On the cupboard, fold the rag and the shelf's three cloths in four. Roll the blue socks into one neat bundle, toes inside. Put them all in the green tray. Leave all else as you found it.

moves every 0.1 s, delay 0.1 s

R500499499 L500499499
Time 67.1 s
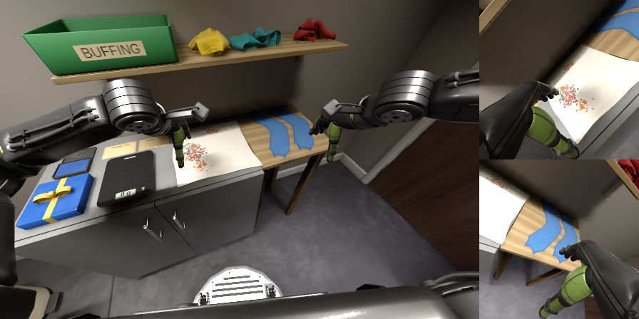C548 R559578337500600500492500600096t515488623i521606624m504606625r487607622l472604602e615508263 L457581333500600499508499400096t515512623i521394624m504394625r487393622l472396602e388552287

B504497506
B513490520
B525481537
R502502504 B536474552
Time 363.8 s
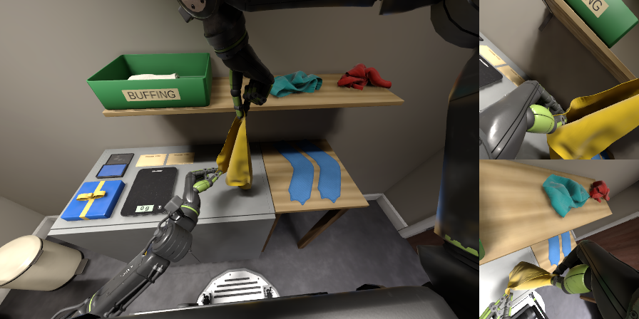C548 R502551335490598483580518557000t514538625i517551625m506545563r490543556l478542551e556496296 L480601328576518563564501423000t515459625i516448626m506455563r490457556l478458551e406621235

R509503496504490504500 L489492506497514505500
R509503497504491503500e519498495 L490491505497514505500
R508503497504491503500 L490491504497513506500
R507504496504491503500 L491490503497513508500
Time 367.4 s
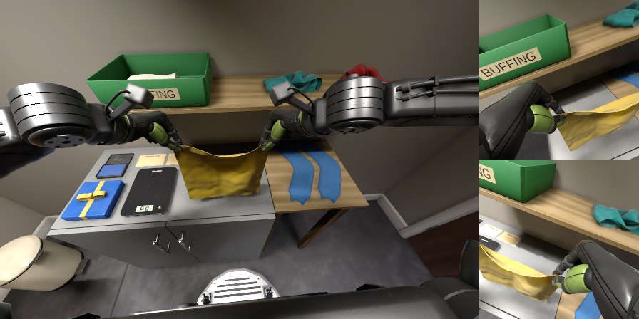C548 R516572330462593501492495600000t513539625i517550625m506545563r490543556l478542551e611521285 L460571325537593509508506400000t514457624i516447626m506455563r490457556l478458551e376554272

R499499499
hold
hold
hold
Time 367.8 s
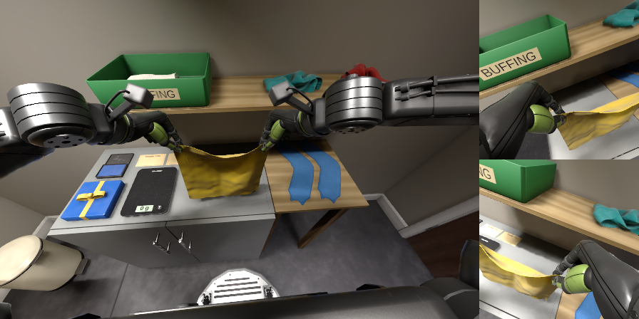C548 R515572330462593501492495600000t513539625i517550625m506545563r490543556l478542551e610521286 L460571325537593509508506400000t514457624i516447626m506455563r490457556l478458551e376554272

hold
hold
hold
R501499497 L500500497499500500500
R501500495499499499500 L500501495498500501500
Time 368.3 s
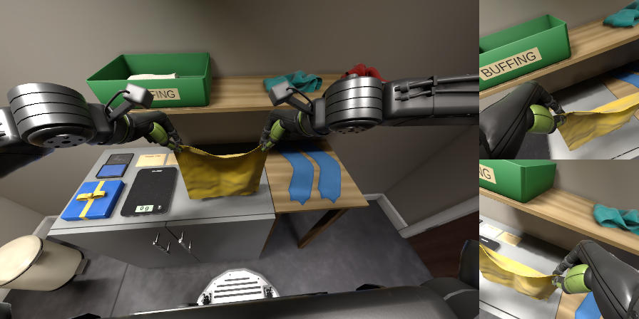C548 R516572330462593501492495600000t513539625i517550625m506545563r490543556l478542551e610521286 L460572325537593508508506400000t514457624i516447626m506455563r490457556l478458551e376554272

R501501493498499498500 L500502493497500501500
R501503491497500497500 L500504491496500502500
R501504489496500497500 L500505489495500502500
R502505488496500497500 L500506488495500502500
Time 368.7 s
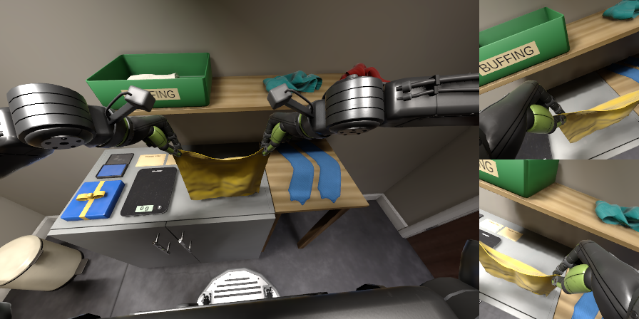C548 R516573326465594498492499600000t513539625i517550625m506545563r490543556l478542551e610520286 L459573322535594504508501400000t514457624i516447626m506455563r490457556l478458551e376553272

R502505489496500497500e497494500 L500507489495500502500
R501506490496500497500 L500508490496500502500
R501506492497500498500 L500509492497500502500
R501508495 L499510495498500502500
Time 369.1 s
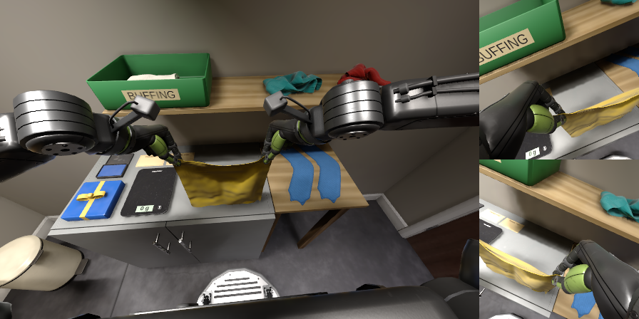C548 R517576322469595492492506599000t513539625i517550625m506545563r490543556l478542551e609519286 L459577317532595497508494400000t514457624i516447626m506455563r490457556l478458551e376554272

R500509499 L500510499
R500511502501500500500 L500512502
R500515505502500500500 L500515506502500500500
R499517508503500500500 L499516509504500500500
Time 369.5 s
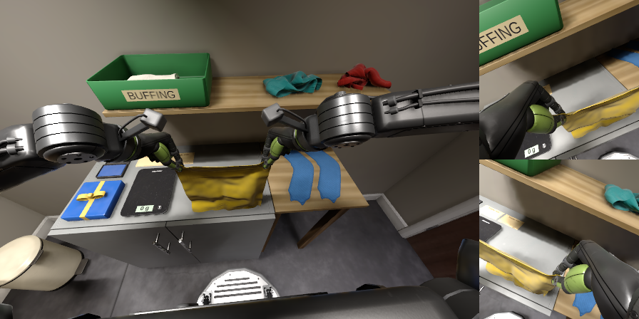C548 R517580322469595492492506599000t513539625i517550625m506545563r490543556l478542551e608520288 L459582317531595496508493401000t514457624i516447626m506455563r490457556l478458551e376556272

R499518510504500500500 L499517510504499500500
R499518511505500500500 L499518511504499500500
R499517512505500501500e497510508 L499518513505500501500
R499518513505500501500e497509508 L499518514505500501500
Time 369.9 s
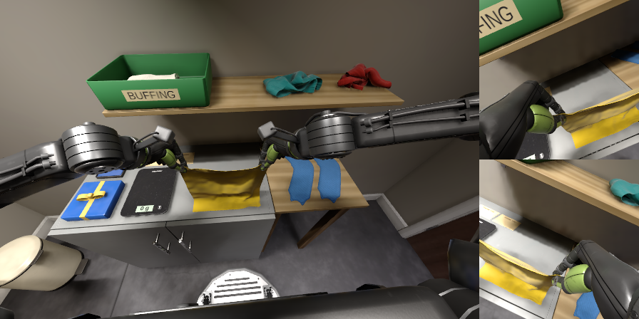C548 R516589328470595498492500600000t513539625i517550625m506545563r490543556l478542551e607525292 L458591323531595502509499400000t514457624i516447626m506455563r490457556l478458551e376560271

R499518516505500501500 L499518516506500500500
R499519519506500500500 L498518519506500500500
R499519520507500500500 L498519521506500501500
R498519521506500501500 L499519521507500501500
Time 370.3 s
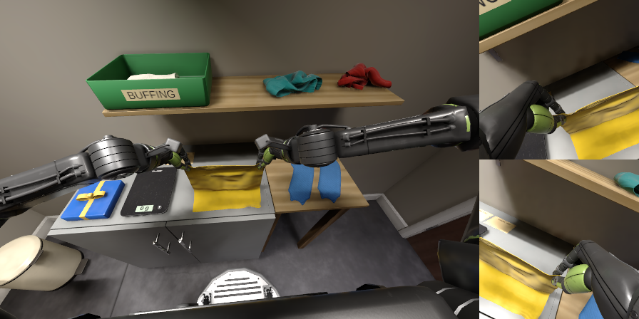C548 R516598336469595506491491599000t512539625i517550625m506545563r490543556l478542551e605530296 L458599332530595510508508401000t514457624i516447626m506455563r490457556l478458551e376565270

R498519521506500501500 L499519521507500500500
R499519520506500501500 L498519520506500500500e504511501
R499519519506500501500 L498519520506500500500e504509502
R498520519506500501500 L499519520506500500500
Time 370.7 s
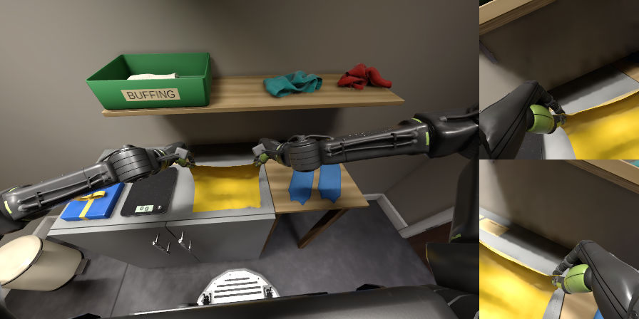C548 R515607346468594514491483598000t512539625i517550625m506545563r490543556l478542551e603538300 L457608342530594518508517402000t514458624i516447626m506455563r490457556l478458551e378571271

R498521520506500501500e492517509 L499521520506500501500
R499521520506500500500 L499521519506499501500
R499520519505500500500 L499520519505499500500
R499519519505501501500 L498519519505500500500
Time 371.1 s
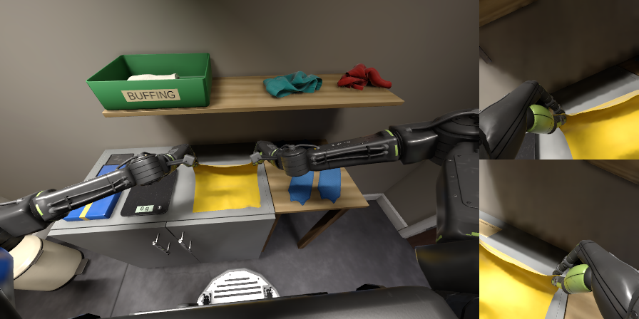C548 R514617356468592521491475596000t512538625i517550625m506545563r490543556l478542551e600546304 L456618351529592526508525403000t514458624i516447626m506455563r490457556l478458551e380577272

R498517518504501501500 L498516519505500500500
R499515518503500501500 L498515518504500500500
R499512518503500500500e492511505 L499512518503500500500
R499511518503500500500e489510506 L499511518
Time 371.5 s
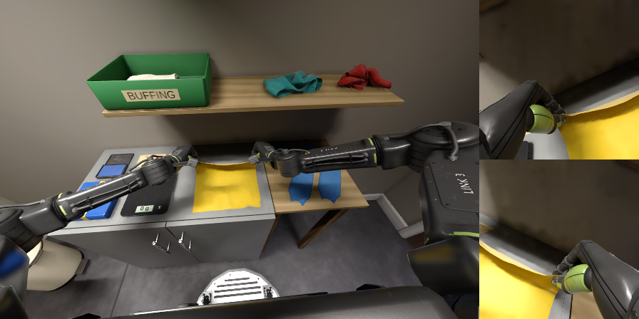C548 R513624365467591526492470595000t512538625i517550625m506545563r490543556l478542551e597554306 L455626360529590531508530405000t514458624i516448626m506455563r490457556l478458551e384582273

R498511518e489509506 L499510518502500501500
R498509519502500501500e490509505 L498509519
R499509516e490509505 L499509517501500500500
R499506514502500500500 L499505515502500500500
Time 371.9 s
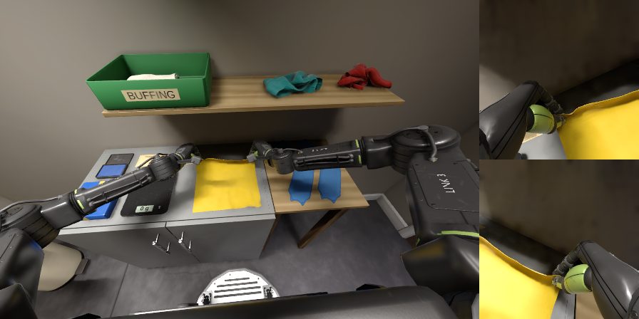C548 R513629373466590529492467594000t512538625i517550625m506545563r490543556l478542551e593558308 L455631369528590533507532406000t514458624i516448626m506455563r490457556l478458551e388584277

R500505510 L499504510
R500502506 L500501506
R500500503 L500500502
hold
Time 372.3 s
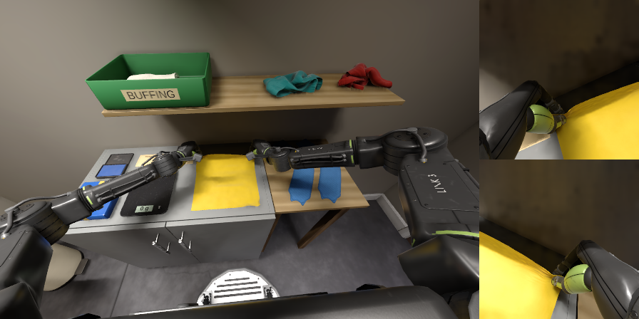C548 R512631378467589530492466594000t512538625i517550625m506545563r490543556l478542551e590560309 L454633373528590534507533406000t514458624i516448626m506455563r490457556l478458551e391586279

L500499499
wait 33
R500497497501500500500 L500496497501500500500
R501494495 L501494495502500500500
R501491492502501500500 L501491492502499500500
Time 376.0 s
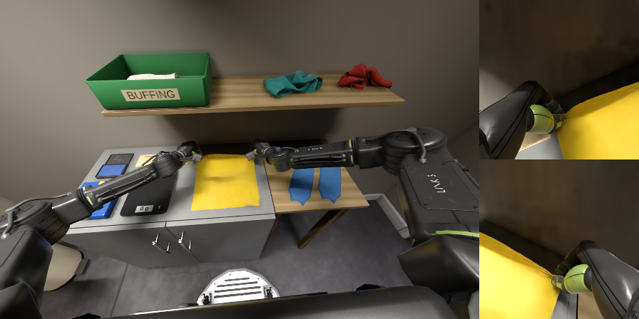C548 R512631378467589530492465593000t512538625i517550625m506545563r490543556l478542551e590560309 L454632373528589535507534406000t514458624i516448626m506455563r490457556l478458551e390586279

R501488490503501501500 L501489490503499500500e494497495
R501487488503500501500 L501488488504500500500
R501487486503500500500 L501487486504500500500
R500489486504500500500 L501489486504500500500
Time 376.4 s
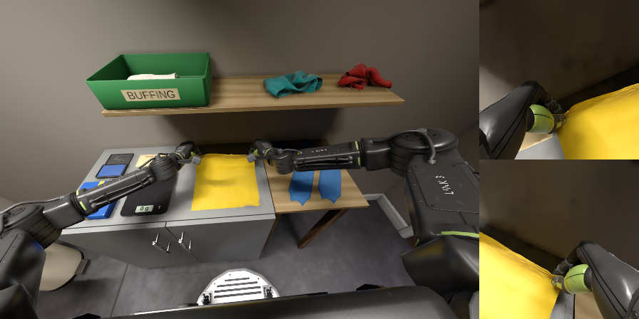C548 R513627374466588534493462592000t512538625i517550625m506545563r490543556l478542551e593560308 L455628369528588539508538408000t514458624i516448626m506455563r490457556l478458551e388585276

R501491486504500501500e507499496 L501491486504500500500
R501493485504500501500 L501493486503500500500
R501494485504500500500 L502495485503500500500
R501495484503500500500 L501495484504500501500
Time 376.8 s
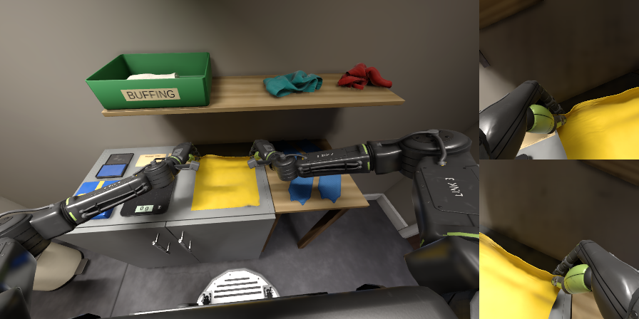C548 R513623368466586539493456590000t512538625i517550625m506545563r490543556l478542551e597559306 L455624363528586544508543410000t514458624i516448626m506455563r490457556l478458551e385586272

R501496483503500501500 L501496483504500501500
R501496482504500501500 L502496482504500500500
R502496482505500500500e505504496 L501497482504500500500
R501497481504500500500e503503497 L501498481504500500500
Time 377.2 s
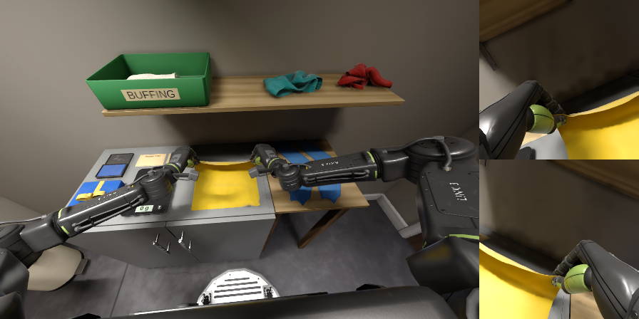C548 R513621362466584543494453588000t512538625i517550625m506545563r490543556l478542551e600562303 L455623358527583548508548413000t514458624i516448626m506455563r490457556l478458551e383588267

R501499481504500501500e504506496 L502499481504500500500
R502501480504500501500e504509495 L502500480505500500500
R502502479505500501500e504511495 L502502479505500500500
R501503478505500500500e502512496 L502504478505500501500
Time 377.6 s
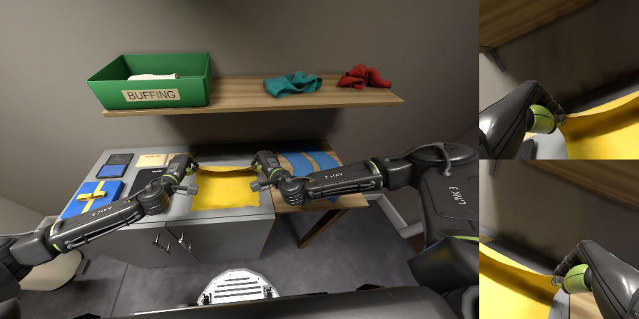C548 R514621353465580549494446584000t512538625i517550625m506545563r490543556l478542551e602564302 L456622349527580554508554416000t514458625i517448626m506455563r490457556l478458551e381590261

R501506477505500500500e501514496 L502507477505500501500
R501507477505500501500e501514496 L502508477505501500500
R502508477505500501500e500514496 L502508478504501500500
R501508479504500500500 L502508479504500500500
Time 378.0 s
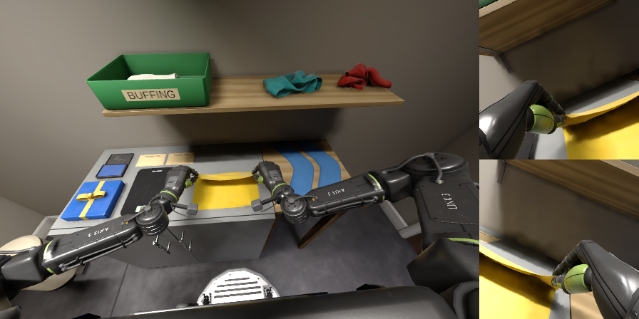C548 R514623344465576555494440580000t512538625i517550625m506545563r490543556l478542551e602570300 L457625339526575560507561421000t514459625i517448626m506455563r490457556l478458551e380593254

R501509481504500500500 L502509481504500500500
R501510482504499501500 L501510482504500500500
R501511483504499501500 L501511483504500501500e501505491
R502512484504500500500 L502513484504500501500e501505492
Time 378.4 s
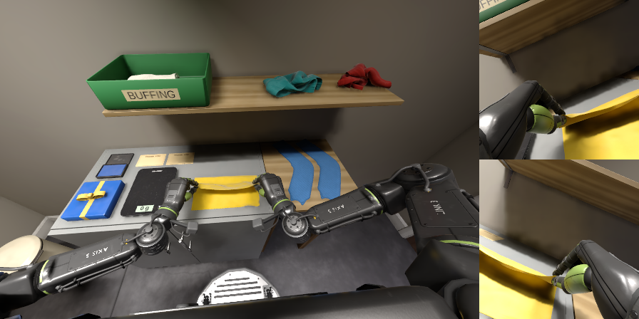C548 R515628336464572559494435576000t512538625i517550625m506545563r490543556l478542551e602577298 L457629331526572564507565424000t514459625i517448626m506455563r490457556l478458551e380596248

R501512485503500500500 L502513485504500500500
R501513486503500501500e500520489 L501513485503500500500
R501512487503500501500e501519488 L501512487503500500500
R502509490502500500500 L501508491
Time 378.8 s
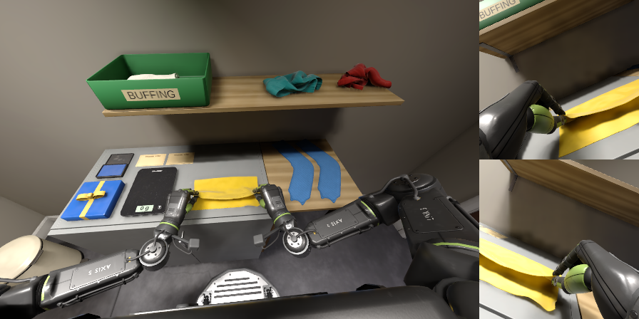C548 R515632330464569563494431572000t512538625i517550625m506545563r490543556l478542551e601584295 L458634325526569568506569428000t514459625i517448626m506455563r490457556l478458551e381598244

R501505494 L501505494501500500500
R500502497501500500500 L500503497
L500501499
hold
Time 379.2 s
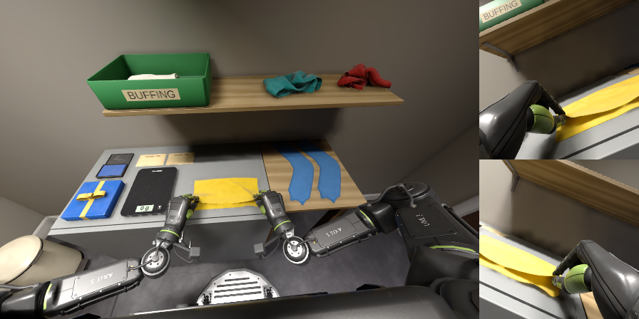C548 R516636327464567565494429570000t512538625i517550625m506545563r490543556l478542551e601588293 L458638322526567570506571430000t514459625i517448626m506455563r490457556l478458551e381600242

hold
R500500499501500500500 L500499497501500501500
R500500498502500500500 L500499495502500501500
R501500497502500500500 L501500495503500500500
R501500497502500500500 L501500495502500500500
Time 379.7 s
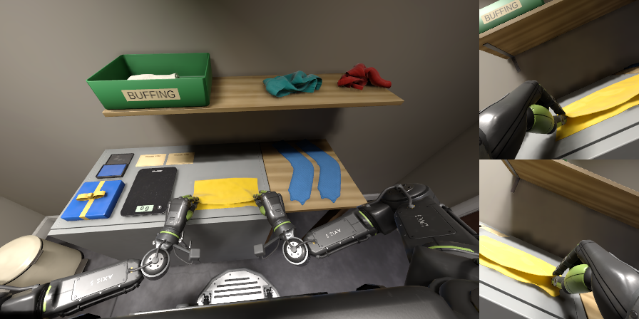C548 R515636326464566566494428569000t512538625i517550625m506545563r490543556l478542551e600588293 L458638321525566571506572431000t513459625i517449626m506455563r490457556l478458551e381600241

hold
hold
L500499500501500500500
hold
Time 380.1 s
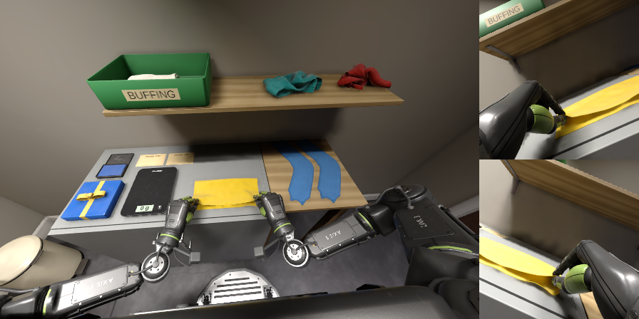C548 R516636326464565567494427568000t512538625i517550625m506545563r490543556l478542551e600589293 L458638320525565572506573432000t513459625i517449626m506455563r490457556l478458551e381600241

hold
hold
L499499499r499500500
R500498499t503512496i501492497m500500503r500499502l500499501 L499498500499500501500t502491497i501509497m500501502r499501502l500501501
R501497500t503501498i499504500m500499506r500499504l501497503 L499497500t502502499i500497499m500501506r500501503l501502505
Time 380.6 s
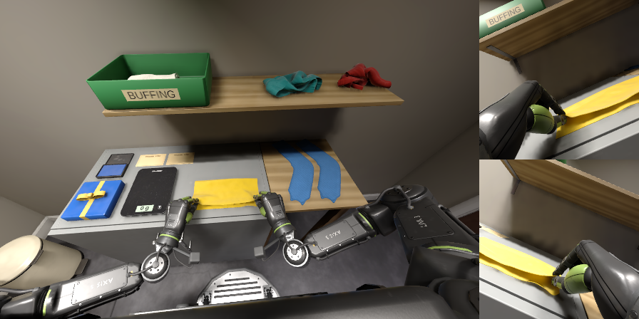C548 R516636326464565567494427568000t512538625i517550625m506545563r490543556l478542551e600589293 L458638320525565572506573432000t513459625i517449626m506455563r490457556l478458551e381600240

R501497501t503500499i499506500m500497509r500496507l501498507 L499497500500500500500t502504500i500495500m500502508r500502508l500501505
Rt503489499i498518500m500499508r500498507 L500498500t502513500i499485500m500501508r500501505l501502507
R500498500t502487499i498517499l500500504 L500498500t501514500i498484500m500500505
Rt500491500i499510500r500500502 Lt500509500i499491500r500500502
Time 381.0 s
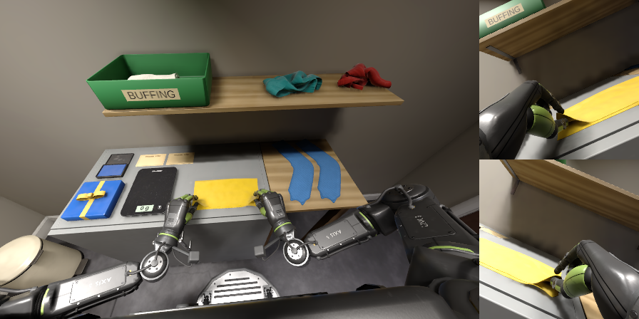C548 R516636326464565567494427568005t515532624i515562625m506543573r490540564l479539558e601588293 L457637320525565572505573432005t515468625i516438625m507457572r490459563l479461558e381599241

Ri500502500r500500502l500500501 Lt500502500m500499501r500500502
Rt500500501 Li500501500r500500502
R501499499t500501500i500498500 Lr500500502
R502499497 L499499497
R504499495 L496499495
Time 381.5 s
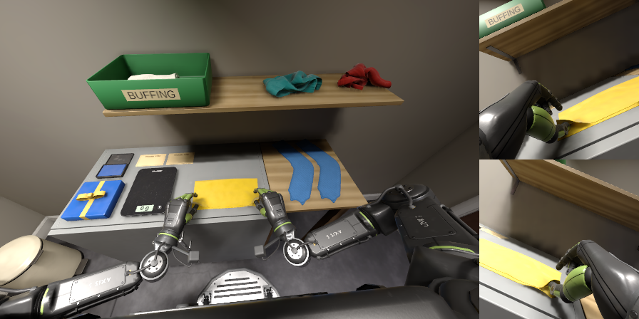C548 R516635326464565567494427568014t515527625i515567625m506543574r490540566l478539559e601588293 L457637320525565572505573432013t515473625i515433625m507456574r490459565l479461560e381599241

R507498493499500500500 L493498492
R509498491e510499491 L492497489499500500500
R510497490499500500500e513501486 L491497488
R511497491499500500500 L490498489499500500500
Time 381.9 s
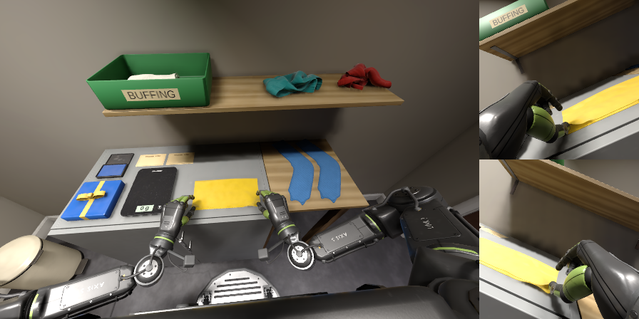C548 R518635324464566566494427569012t515527624i515566625m506543574r490540566l478539559e604588290 L455636318525565571505573432013t515473625i515433625m507456574r490459566l479461560e379596238

R512496493498500500500 L491497491498500500500
R512495495 L493496494498500500500
R512492498498500500500 L494492498496501500500
R512487501497500500500 L495487501494503501500
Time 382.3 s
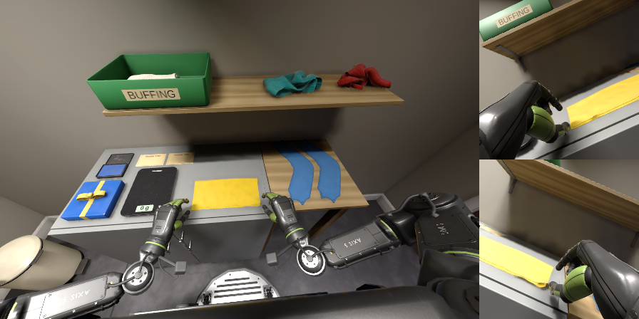C548 R524634320464567565494429570012t515527624i515566625m506543574r490540566l478539559e609586286 L451635313525567570505571430013t515473625i515433625m507456574r490459566l479461560e375592236

R513480502497500500500 L496480502492504503500
R514475502497500500500 L497476503490505504500
R513473501497500500500 L497474503489507504500
R512475501497500500500t500497500i500503500e516476487 L498475502489507504500t500503500i500498500
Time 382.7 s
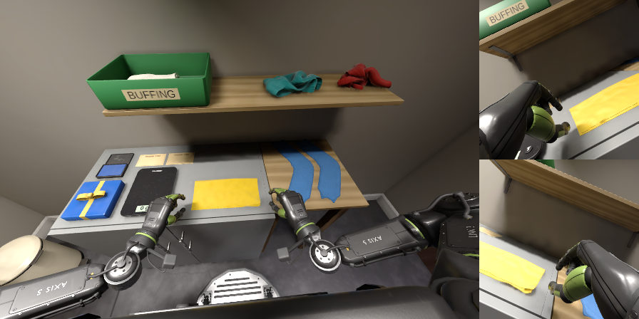C548 R529626321464570562494433574012t515527624i515566625m506543574r490540566l478539559e617577281 L449628314526576559499562421013t515473625i515433625m507456574r490459566l479461560e370582237

R509480501497500500500e511480490 L499479502491505503500
R506486500 L499486501494503502500
R503493500 L499493500
hold
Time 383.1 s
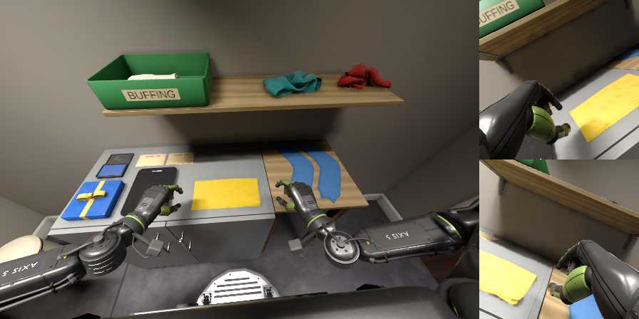C548 R533618321464573559494435576016t515525624i515569625m506543574r490540566l478539559e622569276 L448620314527584547490551415017t515475625i515431625m507456574r490459566l479461560e367571238

R500499500 L500499500
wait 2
L501500501499501500500
L502500501499502501500
L503500503499503501500
